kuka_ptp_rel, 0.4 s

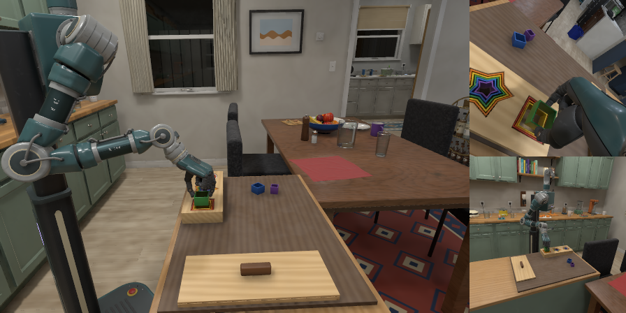R joints -38 -2 26 133 -1 -63 24, 252 -339 93, 0 -1 -100, 75 -67 0, 26, tips 15 18 124, 14 73 125, 7 45 62, -10 43 56, -22 42 51. Torso joints 844. Base. Camera -205 -971 492, 65 68 -34, 72 -70 -2

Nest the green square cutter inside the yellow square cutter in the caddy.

PTP_REL {A1 -0.15, A2 0.01, A3 0.22, A4 -0.03, A5 0.26, A6 0.17, A7 -0.13}
GRIP(10.8)
